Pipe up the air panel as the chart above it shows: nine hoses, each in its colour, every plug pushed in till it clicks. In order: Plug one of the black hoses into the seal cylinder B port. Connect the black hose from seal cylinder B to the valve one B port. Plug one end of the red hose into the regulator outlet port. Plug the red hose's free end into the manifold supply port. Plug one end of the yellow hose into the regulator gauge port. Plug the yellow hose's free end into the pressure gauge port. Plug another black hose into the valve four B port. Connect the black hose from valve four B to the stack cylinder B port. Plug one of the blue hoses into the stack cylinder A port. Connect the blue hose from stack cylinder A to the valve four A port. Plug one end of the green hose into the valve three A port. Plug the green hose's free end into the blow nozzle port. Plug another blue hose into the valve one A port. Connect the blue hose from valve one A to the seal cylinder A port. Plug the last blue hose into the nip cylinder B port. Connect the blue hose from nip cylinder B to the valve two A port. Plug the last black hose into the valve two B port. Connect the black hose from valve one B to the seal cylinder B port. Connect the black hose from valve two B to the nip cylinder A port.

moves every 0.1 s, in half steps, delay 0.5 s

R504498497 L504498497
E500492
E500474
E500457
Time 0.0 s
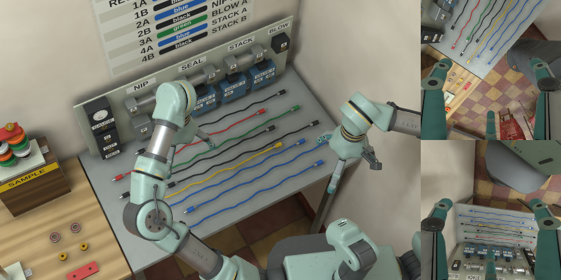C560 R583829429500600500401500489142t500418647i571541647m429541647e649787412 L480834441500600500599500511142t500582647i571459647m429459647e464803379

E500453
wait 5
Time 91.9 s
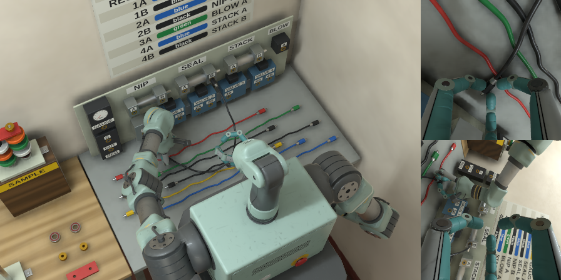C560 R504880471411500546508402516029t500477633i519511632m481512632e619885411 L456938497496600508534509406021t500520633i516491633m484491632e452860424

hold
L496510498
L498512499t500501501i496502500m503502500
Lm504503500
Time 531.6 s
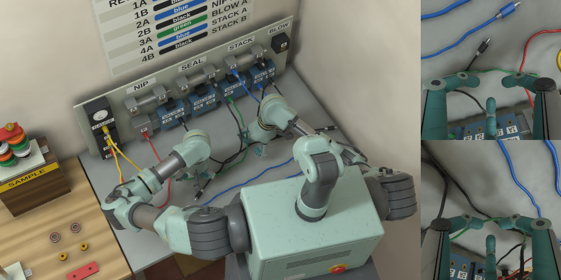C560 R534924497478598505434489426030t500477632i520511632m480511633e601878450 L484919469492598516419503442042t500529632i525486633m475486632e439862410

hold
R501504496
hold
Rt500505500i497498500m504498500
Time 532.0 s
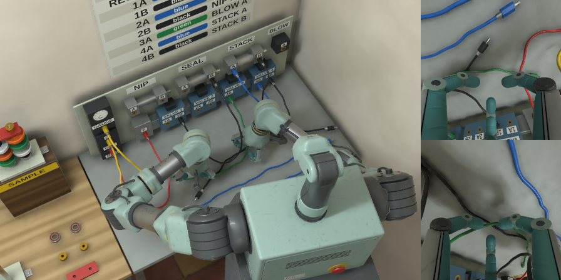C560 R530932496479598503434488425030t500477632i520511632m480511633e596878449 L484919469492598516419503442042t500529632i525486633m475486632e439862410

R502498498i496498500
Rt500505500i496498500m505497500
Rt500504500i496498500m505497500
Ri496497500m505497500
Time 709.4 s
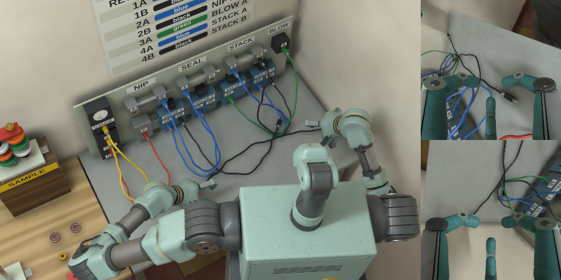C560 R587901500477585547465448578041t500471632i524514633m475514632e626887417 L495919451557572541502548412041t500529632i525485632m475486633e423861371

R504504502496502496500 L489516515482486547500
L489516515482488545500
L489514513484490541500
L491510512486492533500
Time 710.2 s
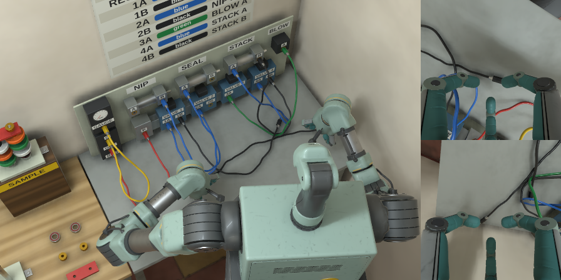C560 R591912505499595531461471588041t500471632i524514633m475514632e618883428 L490926457506596528496528404041t500529632i525485632m475486633e437874390

hold
L500498498
hold
hold
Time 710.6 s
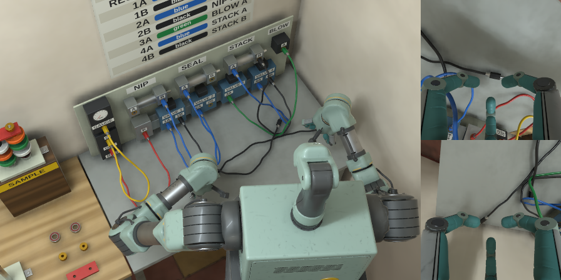C560 R591912506499595531461471588041t500471632i524514633m475514632e618883428 L488927458490597522496521402041t500529632i525485632m475486633e443877397

hold
R502498498
R504498498 L502498498
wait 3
R500496498
hold
L500500498500502500500
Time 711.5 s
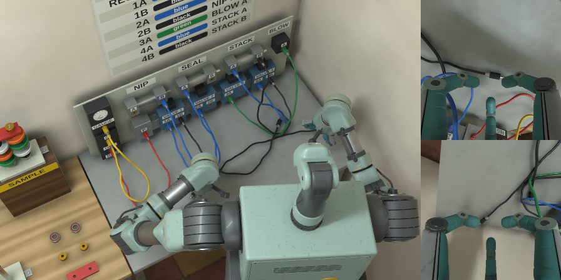C560 R591912505499595531461471588041t500471632i524514633m475514632e618883428 L488928458489597521496521402041t500529632i525485632m475486633e444877398

L496508496496508500500
L492522494494514500500
L488538491490522499500
L488544491490522499500
L490546491490520499500
L494536494494514500500
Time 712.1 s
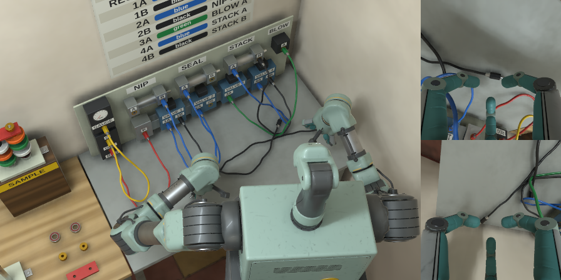C560 R591912505499595531461471588041t500471632i524514633m475514632e618883428 L488928459489597521495521402041t500529632i525485632m475486633e444877398

L498526496496508500500
L500516498t500492500i493504500m508505499
L500508500t500488500i490506500m511506499
L498504502t500489500i490506500m511506499
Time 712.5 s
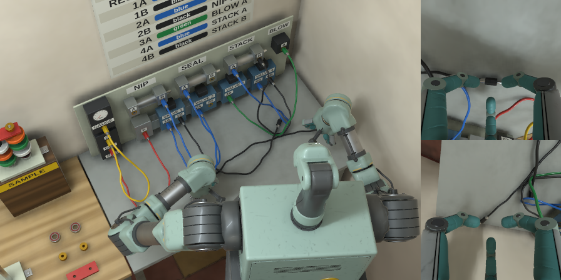C560 R591912505499595531461471588041t500471632i524514633m475514632e618883428 L486934457491598517485516402041t500529632i525485632m475486633e443877397

L496502502t500491500i489506500m510506500
L496502504t500493500i496502500m499500500
L494504504t500504500i498500499m501501499
L494506504t500502497i494502495m506503495
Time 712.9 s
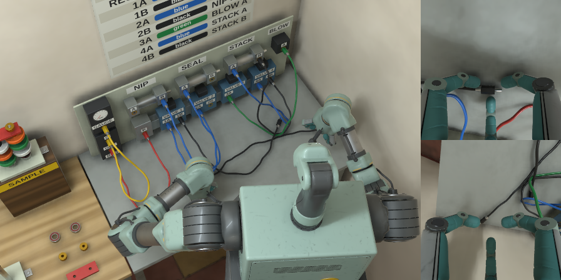C560 R591912506499595531461471588041t500471632i524514633m475514632e618883428 L486939457492599515480514403035t500525632i523487633m479488633e443877396

L494506504t500499496i490505492m512507492
Lt500495496i488506492m513507491
L496502500
Lt500496498i489503494
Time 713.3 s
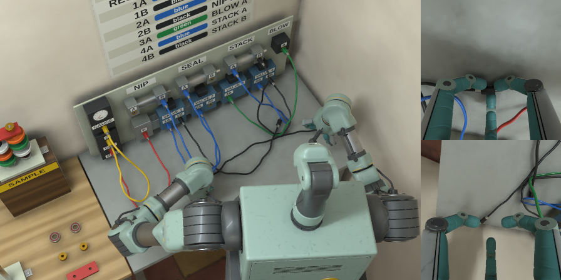C560 R591912505499595531461471588041t500471632i524514633m475514632e618883428 L485939457492598515480514403017t500514633i516492634m485491633e443877396

Lt500497499i490501495
Li490500495
hold
hold
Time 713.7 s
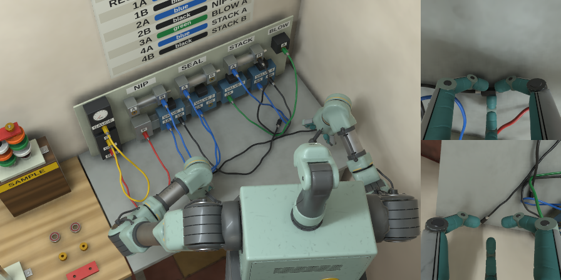C560 R591912506499595531461471588041t500471632i524514633m475514632e618883428 L485940458492598515480514403014t500516629i514496630m486493631e443877397

hold
L500496496
L501492490
L503484480
L506472466i489499494m511507492
L508466452498502500500
L511466437496502500500
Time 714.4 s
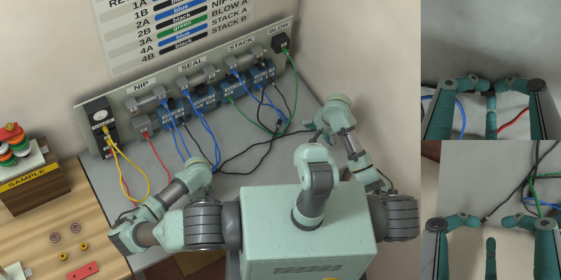C560 R591912505499595531461471588041t500471632i524514633m475514632e618883428 L484940458492598515480514403014t500515629i513497630m486493631e443877397

L514472423494504498500
L517478413492506496500i490499495
L517482407490508495500t500497498
L519486405488508495500i489498495
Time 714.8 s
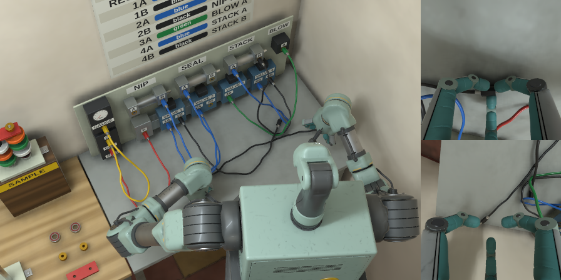C560 R591912506499595531461471588041t500471632i524514633m475514632e618883428 L485939456492598515480514403014t500515629i513496630m486493631e441876395

L513488409488508495500
L507492412488508495500m511507493
L494494422488508495500
L486498431488510495500
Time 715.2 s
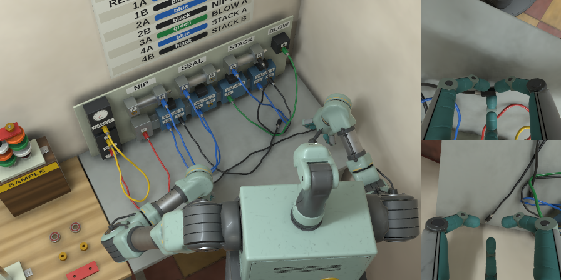C560 R591912505499595531461471588041t500471632i524514633m475514632e618883428 L486934445493599513478511403014t500515630i513496630m486493631e438875391

L481500445490508495500
L482502459492506496500
L487500473494504498500
hold
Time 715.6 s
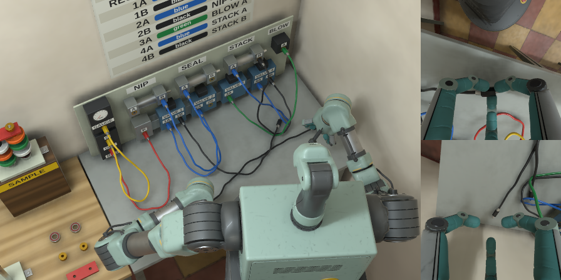C560 R591912505499595531461471588041t500471632i524514633m475514632e618883428 L489932430496600507474506404014t500515629i513496631m485494631e434873384

hold
Lm513506492
R502498498
hold
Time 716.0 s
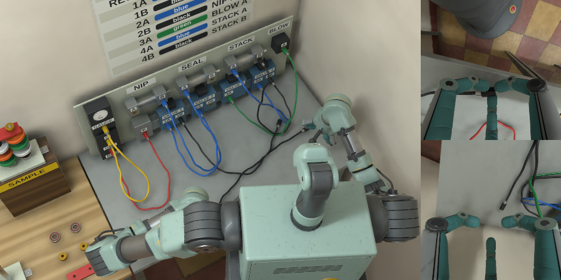C560 R591912505499595531461471588041t500471632i524514633m475514632e618883428 L486932421499600502470501405014t500515629i512495631m485494632e430869379

hold
hold
hold
R502500500500494500500
R500502502500488498500
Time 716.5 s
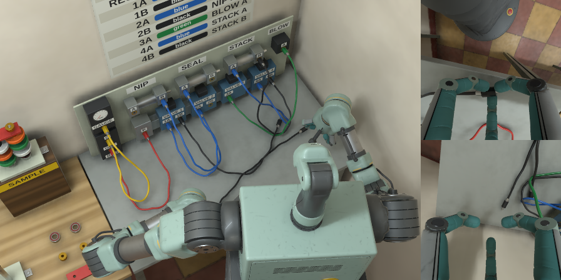C560 R591912506499595531461471588041t500471632i524514633m475514632e618883428 L485933419500600500469500405014t500515629i512495631m485494632e428867379

R498506504500478496500 Lm513507491
R496508508498468496500 Lt500498499
R495512510498458494500
R495514514498452494500
R495516514498450494500
R495516514498448494500
R495516514498448494500 Li490498495
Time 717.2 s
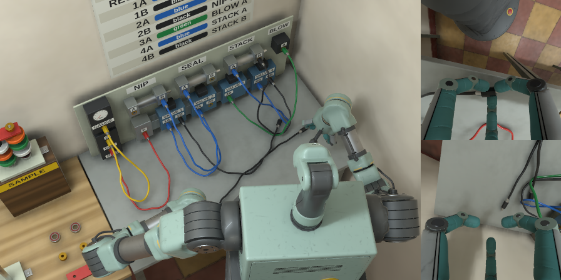C560 R591913506498595530457472585041t500471632i524514633m475514632e619882428 L485933419500600500469500405014t500515629i512495631m485494632e428867379

R495516514500448494500
R493516512500448494500
R493516514500448492500
R493516514498448492500
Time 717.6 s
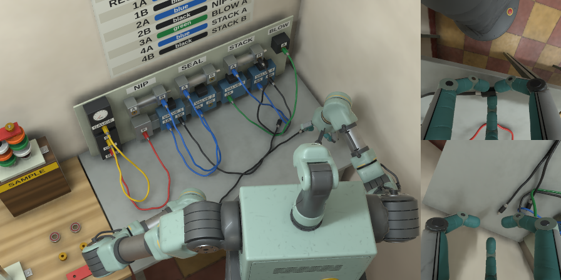C560 R589916508494596528436475573041t500471632i524514633m475514632e623880431 L485933419500600500469500405014t500515629i512495631m485494632e428867379

R493518516498448492500 Li491498495
R489520521498448494500
R487524525498448494500
R482526531498452494500
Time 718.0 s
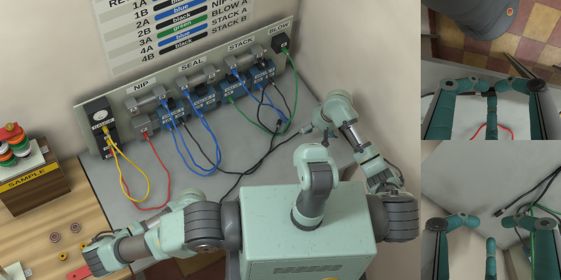C560 R588919511490596525417478551041t500471632i524514633m475514632e625877434 L485933419500600500469500405014t500515629i512495631m485494632e428867379

R480526531500456494500
R483522527500466494500
R487514519500474496500
R493508512
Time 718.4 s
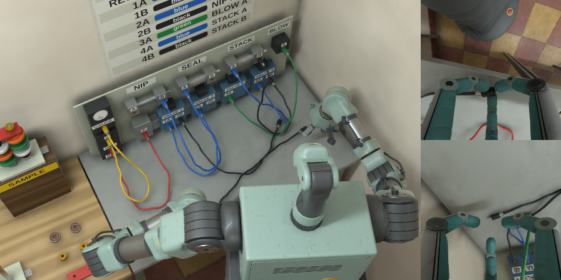C560 R587922513487597521405482526041t500471632i524514633m475514632e625874438 L485933419500600500469500405014t500515629i512495631m485494632e428867379

R498502504
L502498498
hold
hold
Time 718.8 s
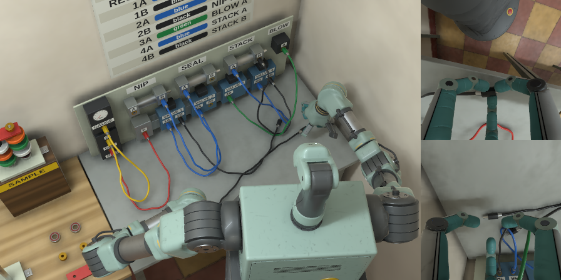C560 R584927518486598517401485501041t500471632i524514633m475514632e620869444 L485933419500600500469500405014t500515629i512495631m485494632e428867379

R502506496502496500500
R502518496502494500500
R502534496502490498500
R500544498502490498500
R500544498502490498500
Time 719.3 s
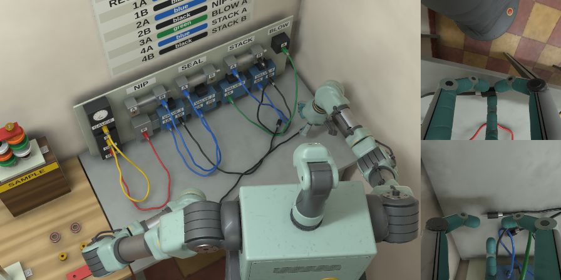C560 R583928520486598516401486495041t500471632i524514633m475514632e618868446 L485933419500600500469500405014t500515629i512495631m485494632e428867378

R500538498
R500526496
R500516496t500505500i497498500m503498500
R500508498t500513500i490494500m510494500
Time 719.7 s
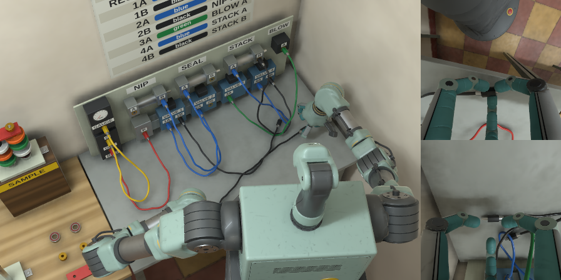C560 R583932520486598516401487491041t500471632i524514633m475514632e618868445 L485933419500600500469500405014t500515629i512495631m485494632e429868379

R500504500i490494500 Lm514506490
R498500502t500510500i490494500m510494500
R498500502t500508500m509495500
R498500504t500499500i499500499m501500500 Lt500498500
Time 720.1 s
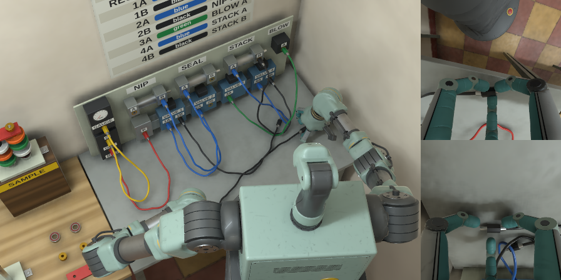C560 R583938520486598516402488488041t500471632i524514633m475514632e616869445 L485933419500600500469500405014t500515629i512495631m485494632e429868379

R498502504t500497498i495499496m503498497
R498504504t500500496i490496493m508495493
R498502504t500505495i487494491m512493491
Rt500504497i490496493m509496493
